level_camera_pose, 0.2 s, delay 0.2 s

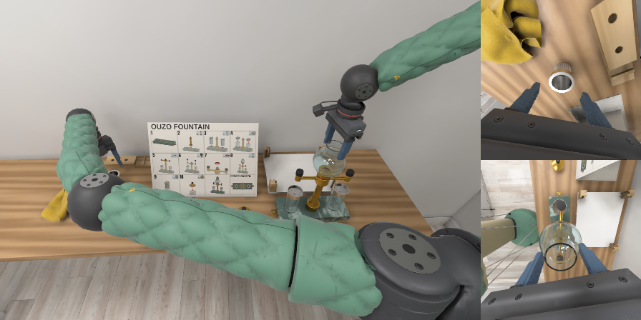R 297 484 563, 0 100 1, -27 -1 96, 67. L -502 715 680, 20 97 -17, 65 0 76, 78. Base. Camera 816, 2 69 72, 100 -2 0
R574621391500600501473499596067 L374679420520597483565500576078 B500500500

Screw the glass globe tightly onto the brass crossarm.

R574621391500600500417500555067 L375679420
